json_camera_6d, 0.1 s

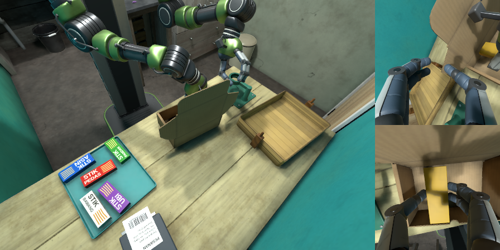R 40 -60 709, 8 73 67, -85 40 -34, 36, tips 0 -28 145, 12 26 147, -12 26 146. L 170 -160 612, 17 98 -7, -68 17 71, 26, tips 0 22 146, 12 -21 146, -12 -21 146. Base. Camera 1413, 5 -57 -82
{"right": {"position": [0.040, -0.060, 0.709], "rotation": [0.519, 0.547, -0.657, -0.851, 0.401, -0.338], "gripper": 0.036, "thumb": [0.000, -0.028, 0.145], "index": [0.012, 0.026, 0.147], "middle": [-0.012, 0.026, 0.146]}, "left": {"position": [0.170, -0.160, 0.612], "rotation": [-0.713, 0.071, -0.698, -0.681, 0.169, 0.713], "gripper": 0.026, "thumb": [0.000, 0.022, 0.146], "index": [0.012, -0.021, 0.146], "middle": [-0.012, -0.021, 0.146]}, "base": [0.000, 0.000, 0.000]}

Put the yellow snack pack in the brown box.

{"right": {"position": [0.038, -0.035, 0.743], "rotation": [0.518, 0.545, -0.659, -0.851, 0.402, -0.337], "gripper": 0.021, "thumb": [0.000, -0.018, 0.143], "index": [0.012, 0.017, 0.144], "middle": [-0.012, 0.018, 0.144]}, "left": {"position": [0.170, -0.160, 0.612], "rotation": [-0.713, 0.071, -0.697, -0.680, 0.169, 0.713], "gripper": 0.026, "thumb": [0.000, 0.022, 0.146], "index": [0.012, -0.021, 0.146], "middle": [-0.012, -0.021, 0.146]}, "base": [0.000, 0.000, 0.000]}
